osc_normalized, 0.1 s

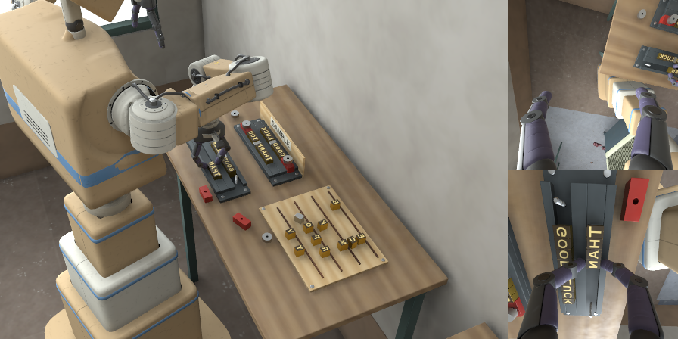R 310 -46 28, 0 0 -100, -97 25 0, 22, tips 0 -20 145, 0 19 146. L 347 300 275, 0 0 -100, 0 -100 0, 126, tips 0 75 146, 0 -74 147. Base. Camera -433 -1168 1239, 46 57 -68, 78 -63 0

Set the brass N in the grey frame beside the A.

[-0.002, 0.001, 0.002, 0.000, 0.000, 0.000, 0.55, 0.000, -0.006, -0.002, 0.000, 0.000, 0.000, 0.000, 0.000, 0.000, 0.000, 0.000, 0.000, -1.00, 0.000, 0.000, 0.000, 0.000, 0.000, 0.000, 0.000, 0.000, 0.000]
